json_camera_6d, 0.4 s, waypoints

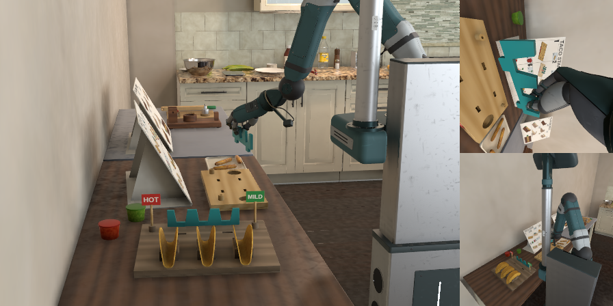R 30 -72 1844, -20 49 85, -97 3 -24, 4, tips 15 37 125, 21 55 126, 4 56 125. Base. Camera 597, -1 -97 -25
{"arm": {"position": [0.030, -0.072, 1.844], "rotation": [0.140, 0.871, -0.472, -0.970, 0.025, -0.241], "gripper": 0.004, "thumb": [0.015, 0.037, 0.125], "index": [0.021, 0.055, 0.126], "middle": [0.004, 0.056, 0.125]}, "base": [0.000, 0.000, 0.000]}

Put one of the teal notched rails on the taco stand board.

{"arm": {"position": [0.039, 0.012, 1.920], "rotation": [0.048, 0.870, -0.491, -0.989, -0.028, -0.146], "gripper": 0.000, "thumb": [0.016, 0.046, 0.123], "index": [0.021, 0.047, 0.123], "middle": [0.004, 0.054, 0.123]}, "base": [0.000, 0.000, 0.000]}
